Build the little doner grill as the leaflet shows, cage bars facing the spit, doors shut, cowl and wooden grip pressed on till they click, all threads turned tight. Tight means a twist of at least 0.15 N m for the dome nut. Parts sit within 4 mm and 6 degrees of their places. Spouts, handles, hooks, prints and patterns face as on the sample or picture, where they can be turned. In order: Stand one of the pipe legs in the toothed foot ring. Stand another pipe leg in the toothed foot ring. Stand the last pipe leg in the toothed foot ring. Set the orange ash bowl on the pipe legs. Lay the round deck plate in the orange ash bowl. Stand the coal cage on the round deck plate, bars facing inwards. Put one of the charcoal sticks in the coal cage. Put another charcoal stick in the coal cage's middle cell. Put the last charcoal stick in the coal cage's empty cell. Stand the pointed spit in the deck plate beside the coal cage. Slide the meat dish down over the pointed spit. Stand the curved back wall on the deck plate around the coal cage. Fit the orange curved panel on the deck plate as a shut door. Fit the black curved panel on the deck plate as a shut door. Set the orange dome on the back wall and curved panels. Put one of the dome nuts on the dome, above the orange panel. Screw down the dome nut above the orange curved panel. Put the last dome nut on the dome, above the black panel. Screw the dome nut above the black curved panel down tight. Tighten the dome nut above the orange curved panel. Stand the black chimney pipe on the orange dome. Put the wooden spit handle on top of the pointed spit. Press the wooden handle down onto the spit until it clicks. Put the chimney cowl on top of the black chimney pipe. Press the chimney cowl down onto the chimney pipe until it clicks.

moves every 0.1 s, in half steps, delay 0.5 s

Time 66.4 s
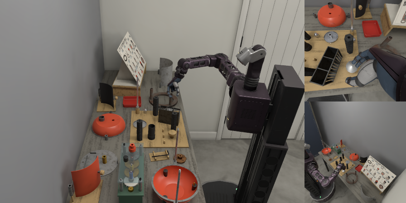C532 R540708604517579441420547538037t513514605i520564605m505563605r491534555l482533550e615666647

R501496499
R501484499e500484500
R500468497e500468500
R500454497e500452500
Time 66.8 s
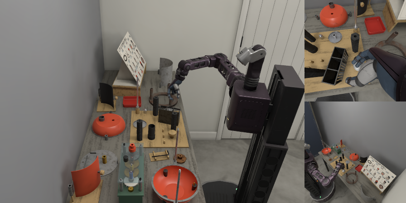C532 R540708600516576437422549539037t513514605i520564605m505563605r491534555l482533550e613666647

R500444497e500448500
R501438499e500446500
R501442499e500450500
R500448500e500450500
R499452499e500452500
